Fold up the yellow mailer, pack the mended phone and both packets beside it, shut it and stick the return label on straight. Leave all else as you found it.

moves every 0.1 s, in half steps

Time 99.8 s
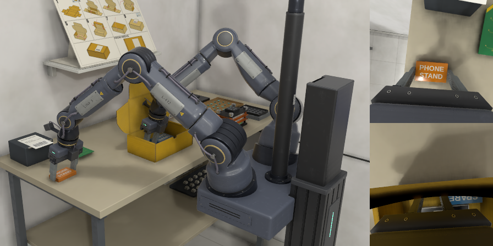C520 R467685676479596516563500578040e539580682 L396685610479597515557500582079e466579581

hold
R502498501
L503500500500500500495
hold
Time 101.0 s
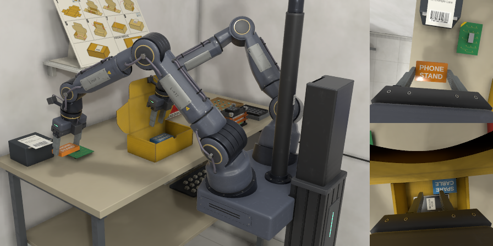C520 R475662682479596517563500578040e554570683 L401661613479596516558499581079e476568577

R579488585 L587480548500502500500
R584498588 L595496554500504500500
R582500587 L596500555500504500500e549472522
R580500586 L599500555e550476523
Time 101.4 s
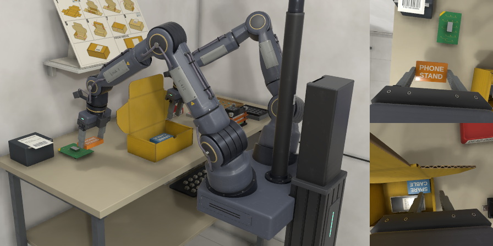C520 R492661701479596516563501578040e570565689 L421660625479596516560500580079e487560579

R575498579 L596498555500502500500
R565498567 L595498554500504500500
R552498554 L593498556
R535500537 L585500564500504500500
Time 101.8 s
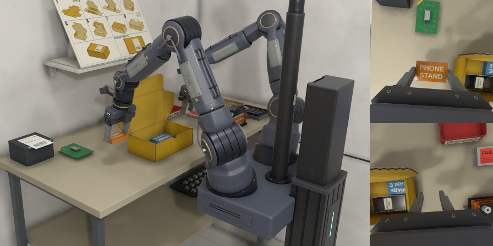C520 R505661715479596516563501578040e582564691 L441660637479596516561500579079e497556583

R524498525 L576500575
R513498512 L568500586
L562498590500502500500
L558498586
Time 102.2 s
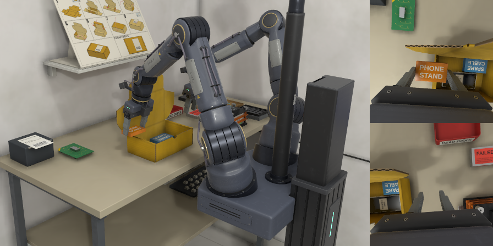C520 R507661717479596516563500578040e584564691 L455660656479597516563500578079e504557593

L553500583
L545504569
L534508551
L520514530
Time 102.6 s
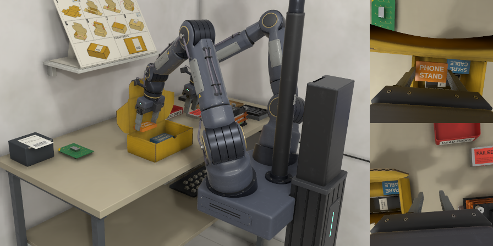C520 R507661717479596516563500578040e584564691 L464662670480597516563500578079e509561604

L507518510
L501514498
hold
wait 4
R500498497 L498498496
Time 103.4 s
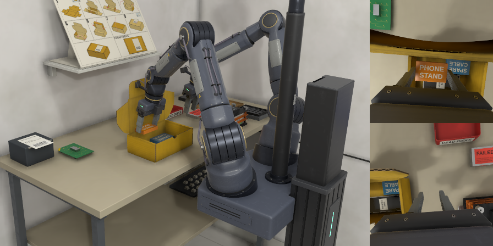C520 R507661717479596516563500578040e584564691 L464664670480597516563500578079e509562606

hold
hold
hold
L499514502
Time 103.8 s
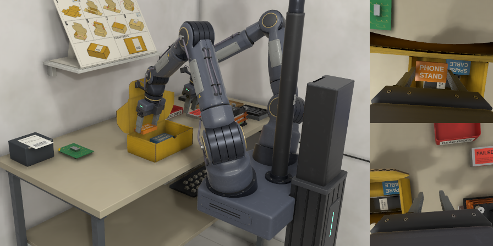C520 R507661717479596516563500578040e584564691 L464664670480597516563500578079e509562606

L498532503
L496548505
L496554502
L497554500
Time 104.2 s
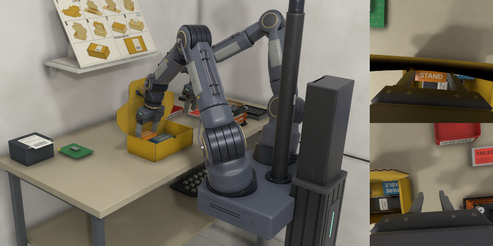C520 R507661717479596516563500578040e584564691 L463673671480597516563500578079e507566611

L497550500
L497540500
L498530499
L498520499
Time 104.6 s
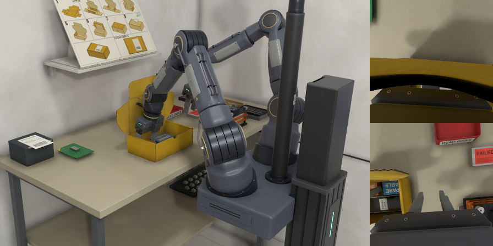C520 R507661717479596516563500578040e584564691 L462683672480597516563500578079e505571615

L500514497500500500510
L501506498500500500506
hold
hold
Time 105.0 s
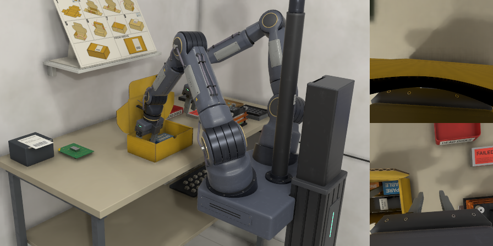C520 R507661717479596516563500578040e584564691 L462684672480596517563500578079e504571616

hold
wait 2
L500498497
hold
hold
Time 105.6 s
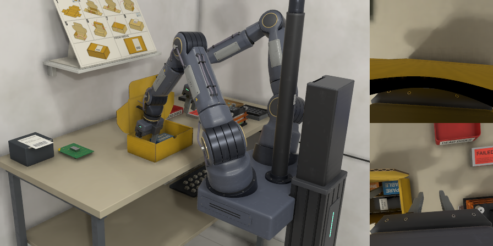C520 R507661717479596516563500578040e584564691 L462685672480597516563500578085e504572617

R494476485500476497500 L502472497
R486452472499450494500 L502444497
R481428458500426493500e520502507 L506416492
R478416453500410490500 L505402486500506500460
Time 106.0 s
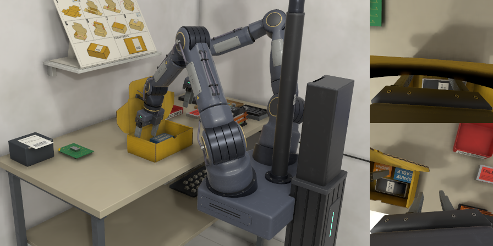C520 R503650711478597507526498596040e587564691 L463672671480596517563500577085e506567611

R472406451500394490500 L500392470498530499460
R466410459499390492500 L489396452494556498460e472456404
R457428497496394495500 L478400436492576497500e460466397
R451452535496402499500 L473404429491592496463
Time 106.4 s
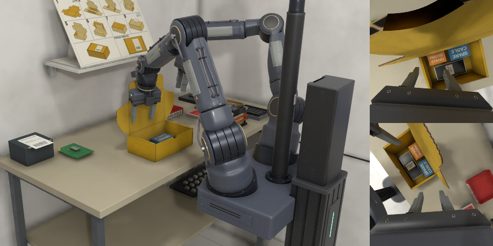C520 R496633707484598491451500587040e583568696 L460650661489597520590501543055e502557591

R453482552494420501500 L466410429490600497500
R459502547496438502500 L458412436492602497500
R475518526499466502500 L443430467496600495500
R490524507 L429454501501596496500
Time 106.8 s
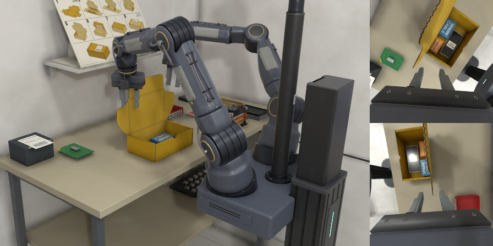C520 R488634715488598483423502563040e571579704 L449633651506598518595500470040e493557578

R498516499502498501500 L429482521502582497500
R501506498 L444502525502560497500
L470518517502534497500
L491524508
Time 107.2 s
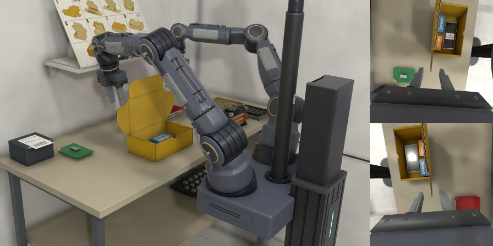C520 R488636715488598483422501563040e571580704 L439634655515598515578498437040e481566586

R502498497 L503516502
L504506501
hold
hold
hold
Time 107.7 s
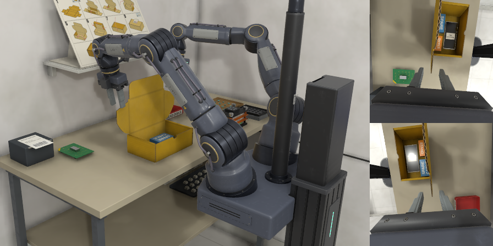C520 R488635715488598483422501563040e571579704 L439636656514598516578499437040e480567586

hold
hold
hold
L504498498
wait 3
R501506498500500500490 L503506500500500500490
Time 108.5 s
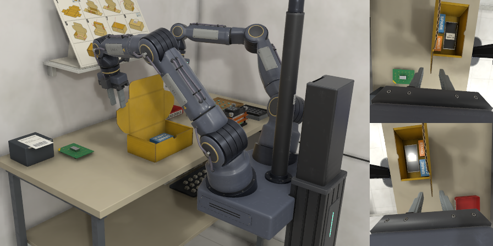C520 R488636715488598483422501563040e571579704 L440636656514598516578499437040e481567586

R500516497500500500484 L504516501500500500484
R498524496 L506526502
R499528494500498500474 L506528502500500500482
R499526494 L506524502
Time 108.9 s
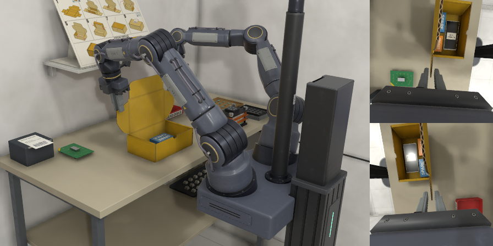C520 R487641715488598483422501562014e571581705 L441641656515598516578498437014e480567587

R501518496500500500484 L504518501499500502486
R501508496
L503502500500500500500
hold
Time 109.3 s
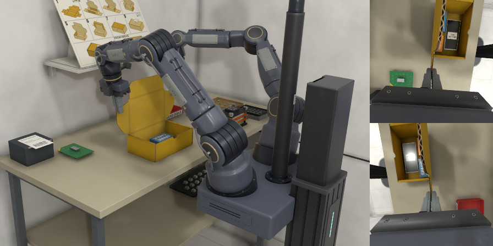C520 R487643714488598483422501563002e571581705 L441643657514598515578499437002e480568587

R500502497500502500500 L503502500500498500500
R505502494500514500500e506502502 L508502496500486500500
R508502489500528500500 L513502492500472500500
R513502482500546500500 L520502490500454500500
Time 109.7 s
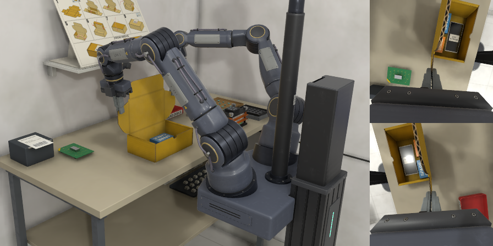C520 R488642713485598485432501573002e573580705 L442643656511598518586499449002e482566586

R515502476500560500500 L526502489500440500500e537468488
R517502470502572501500 L533504490502430501500e548464486
R517502465503578502500 L537504491503422502500
R515504461504582505500 L542506494505418504500
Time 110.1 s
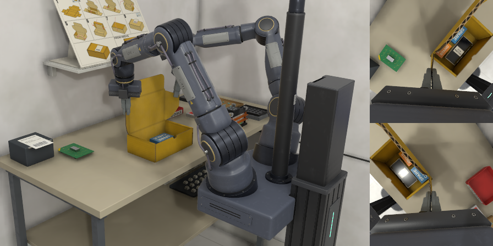C520 R492643708478597497478498597002e580571698 L448643654498597523600502500002e491559582

R510506460504580508500 L541506499506420505500
R507506460502578511500 L542508501511422506500
R505508461502576514500 L540510503514424505500
R502510461502572517500 L536510505515430506500
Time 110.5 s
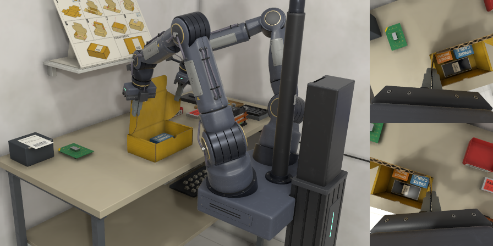C520 R493644700472595514534496594002e583562688 L456644654480595525584504553002e503553580

R502510464503566520500 L535512507520434507500
R504514468505556524500 L532514504523442510500
R506516472508544526500e501484473 L530518500523456512500
R511520476513532530500 L528522493527468518500
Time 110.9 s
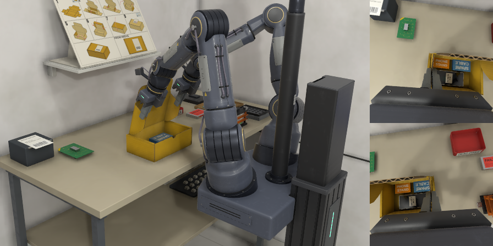C520 R494647694463588531567501574002e583557680 L463647655462588529558498581002e517550583

R516522479517518530500 L526526489526482522500
R519524484521504528500 L520526483522496527500
R518520489520494523500 L516524482516506525500
R513512492515492514500 L508516486510508517500
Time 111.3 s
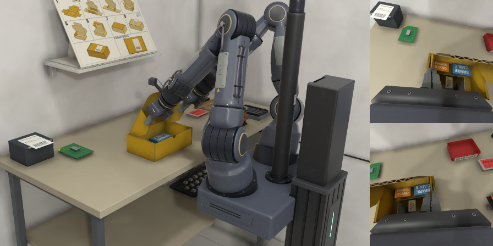C520 R498652691448573543567504574002e583554675 L466652652447574542558496581002e537552591

R506506495508496506500 L503508490504504511500
hold
R500500497500500500500
L500500497500500500500
hold
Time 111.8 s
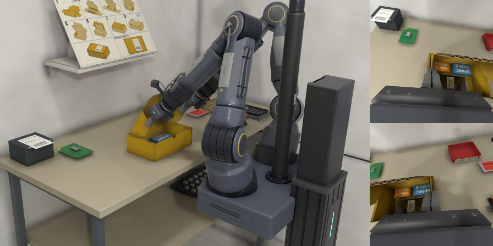C520 R498653691446572544566503575002e583555675 L467653652445572543559497580002e542554595

hold
L501500498500500500522
hold
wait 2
R502498497
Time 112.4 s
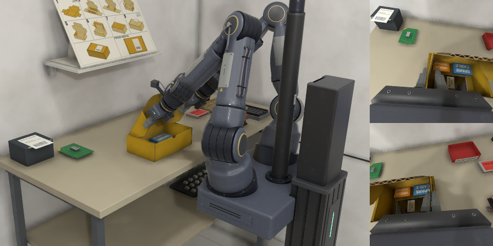C520 R498653691446572544566503575002e583555675 L467653652445572543559497580024e542554595

hold
L502494497500500500506
L514480488
L523466480502500497500
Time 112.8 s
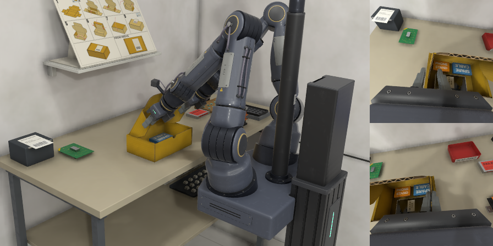C520 R498653691446572544566503575002e583554675 L468652651445572543559497580030e543553592

L520464477506498479500
L508468479510496460500e375464373
L497470480512496451500e355482370
L495478484513498452500e380502397
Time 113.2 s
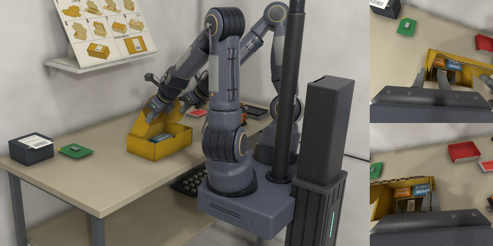C520 R498653690447572544566503575002e583554675 L470645647463580546555478581030e523547568

L493484490511498458500e415512433
L493486492511498458500
L493486492511498458500
L492488491512496451500
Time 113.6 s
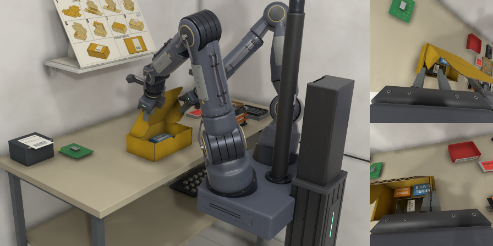C520 R498653690446572544566503575002e583554675 L468642645488584553543456579030e508550557

L488486489517496435500
L484482491520496420500
L487476498525494411500
L494474505526494407500
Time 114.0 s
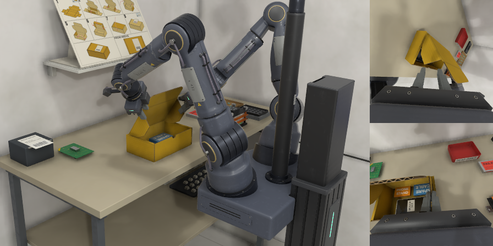C520 R498653690447572544566503575002e583554675 L465638644530570565508431572030e497554562

L498474509526494402500
L502476511525494404500
L503478512525494404500e413566545
L510480517522496414494
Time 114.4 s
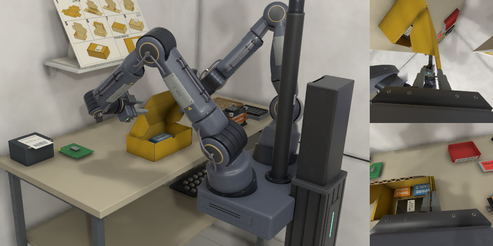C520 R498653690447572544566503575002e583554675 L464632646561523576455431557030e478565572

L524488531515496441500
L537494543506498469470
L537498538
L526500525
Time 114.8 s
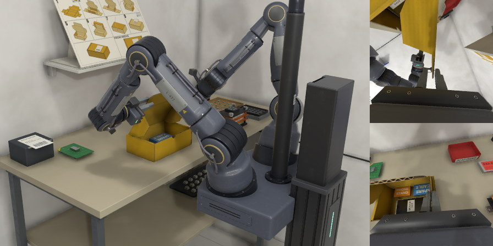C520 R498653690446572544566503575002e583554675 L470631654563500578436443551011e473571577

L515500514
hold
hold
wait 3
R498498496500498500522
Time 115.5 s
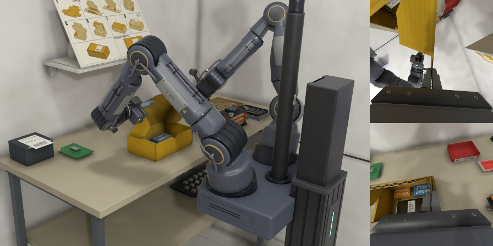C520 R498653691447572544567503575002e583555675 L471631655562500578436443551002e473571577

hold
hold
hold
hold
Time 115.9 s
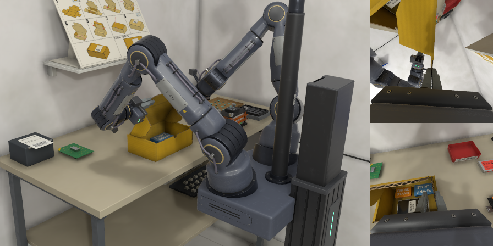C520 R498653690447572544566503575024e583555675 L471631655562500578436443551002e473571577

hold
R508492496502500501506
R514482491
R522470487500496497532
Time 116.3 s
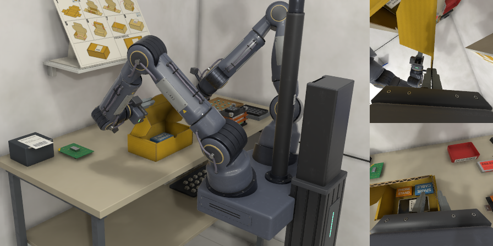C520 R499650689446572544566503575037e585554674 L471631655562500578436443551002e473571577

R530458487500490493500
R531456496502484484500 L504504498504500505500
R524462508504476475500 L508506496512500514500
R518468516502468471500 L510510493519500524500
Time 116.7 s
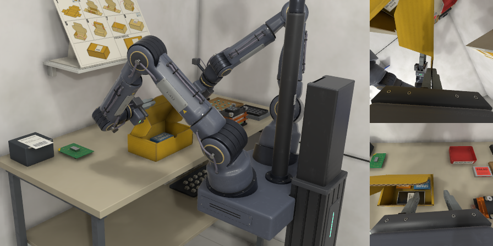C520 R505642689451578538554493584062e598552670 L472631655562500578440436548002e473571577

R519470522503464467500 L512514491528500536500
R519470522504462465500 L513518490536500545500
R516470519502460464500 L513522490541500551500
R512472514501458466500 L513524490543500555500e490510503
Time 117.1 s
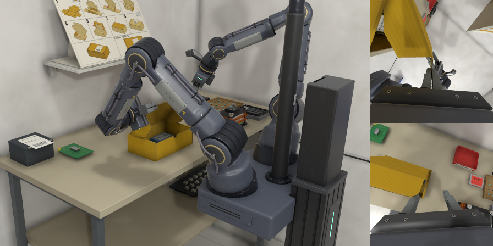C520 R508636694463589527526482595062e602552669 L474635653562500578465410527002e471572576

R502476504503456470500 L512524491545500557500
R487480490505456474500 L510526493545502557500
R471484473506454479500 L506528495542502557500
R454486458506452482500 L507530498544502558500
